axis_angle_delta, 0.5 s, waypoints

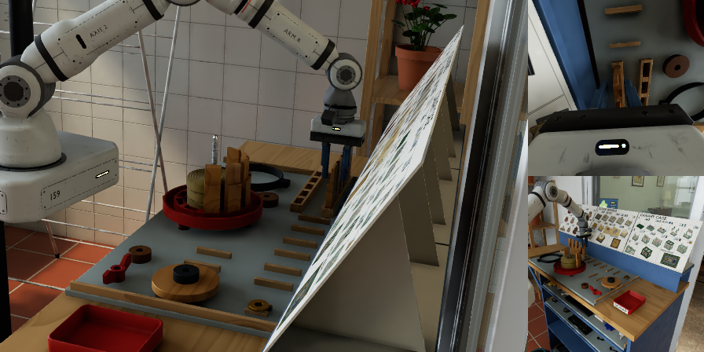R 651 299 108, 1 0 -100, -99 -15 -1, 30. Base. Camera 1110 -1098 604, -39 86 -33, 90 43 6

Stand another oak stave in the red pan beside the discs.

position: 0.0 0.0 0.0; gripper: 0.0
base: 0.0 0.0 0.0
